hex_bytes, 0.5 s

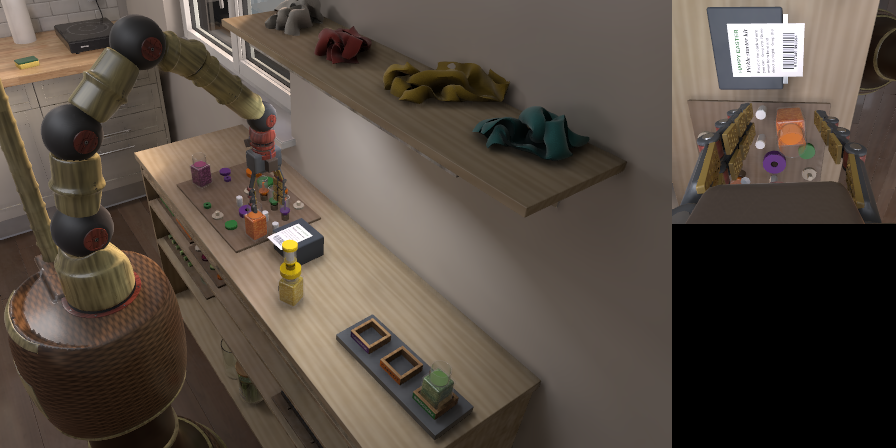R -184 946 1365, 0 100 -1, -77 0 -64, 76. Base. Camera 1112, 1 60 80, 100 -2 0

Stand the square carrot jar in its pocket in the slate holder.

5B886280C80A80587A6C4800800800
